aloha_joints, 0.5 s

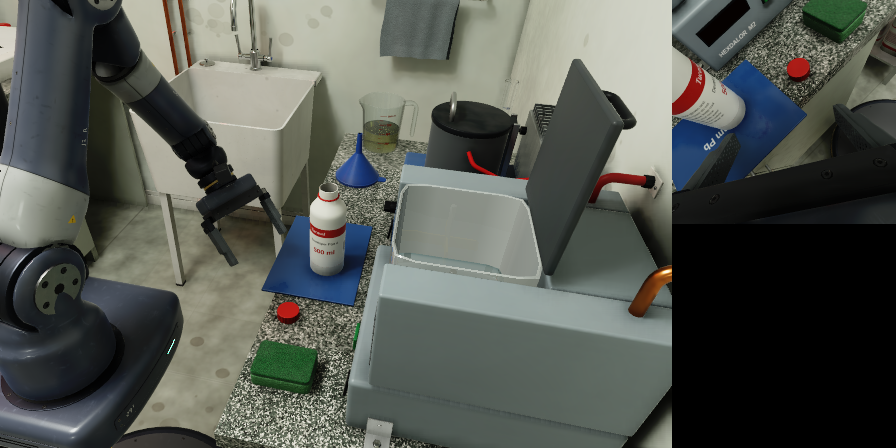R joints -81 37 107 -47 62 -35, 255 298 82, 61 -30 -74, -50 -86 -5, 110. Torso joints 570. Camera 523 -347 646, -14 79 -60, 98 20 3
[-1.406, 0.640, 1.865, -0.824, 1.079, -0.620, 1.00, 0.570]

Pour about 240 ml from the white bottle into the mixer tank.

[-1.425, 0.845, 1.625, -1.062, 1.347, -0.639, 1.00, 0.570]
